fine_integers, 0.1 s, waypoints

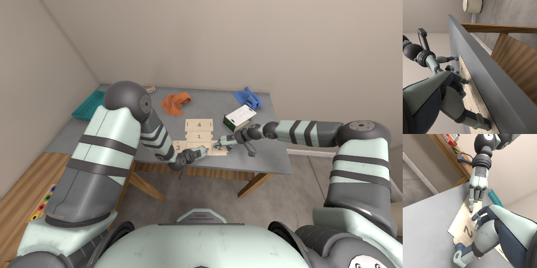R 461 -107 9, 2 19 -98, 8 98 20, 38, tips 12 3 94, 12 71 93, 5 37 62, -8 34 55. L 450 13 7, 64 10 -76, -18 98 -1, 60, tips 10 11 101, 12 -88 104, 5 -37 63, -9 -34 56. Base. Head 0 55. Camera 124 -3 632, 57 0 -82, 0 -100 0
46083,-10740,873,1269,31122,3070,3849,1248,291,9390,1227,7134,9287,503,3667,6218,-841,3392,5520,44956,1305,715,-2238,24299,632,6044,1007,1085,10140,1150,-8760,10405,518,-3678,6264,-858,-3368,5595,0,0,0,-6,9609

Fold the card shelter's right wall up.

46008,-10208,1790,1147,31114,3279,2349,1280,928,9324,1228,7151,9290,504,3674,6212,-815,3389,5600,44878,1387,185,-2298,24382,809,5689,1563,688,10236,1842,-8897,10397,520,-3677,6253,-872,-3325,5684,31,57,-1,-12,9461
